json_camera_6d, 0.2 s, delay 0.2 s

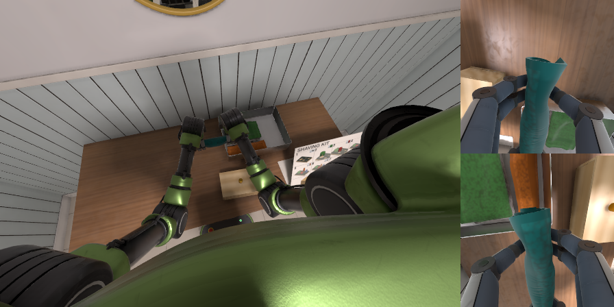R -5 -78 882, 2 52 86, 23 83 -51, 19, tips 0 -19 146, 12 18 147, -12 18 147. L -152 -47 867, 3 52 86, -22 -83 51, 18, tips 0 18 146, 12 -17 147, -12 -17 147. Base. Camera 963, 0 -43 -90
{"right": {"position": [-0.005, -0.078, 0.882], "rotation": [0.974, -0.205, 0.101, 0.227, 0.831, -0.508], "gripper": 0.019, "thumb": [0.000, -0.019, 0.146], "index": [0.012, 0.018, 0.147], "middle": [-0.012, 0.018, 0.147]}, "left": {"position": [-0.152, -0.047, 0.867], "rotation": [-0.975, 0.202, -0.093, -0.222, -0.831, 0.510], "gripper": 0.018, "thumb": [0.000, 0.018, 0.146], "index": [0.012, -0.017, 0.147], "middle": [-0.012, -0.017, 0.147]}, "base": [0.000, 0.000, 0.000]}

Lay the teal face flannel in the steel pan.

{"right": {"position": [-0.004, -0.078, 0.882], "rotation": [0.974, -0.205, 0.101, 0.228, 0.831, -0.508], "gripper": 0.017, "thumb": [0.000, -0.017, 0.145], "index": [0.012, 0.016, 0.146], "middle": [-0.012, 0.017, 0.146]}, "left": {"position": [-0.150, -0.047, 0.867], "rotation": [-0.975, 0.202, -0.094, -0.221, -0.831, 0.509], "gripper": 0.015, "thumb": [0.000, 0.016, 0.145], "index": [0.012, -0.016, 0.146], "middle": [-0.012, -0.015, 0.146]}, "base": [0.023, -0.104, -0.002]}
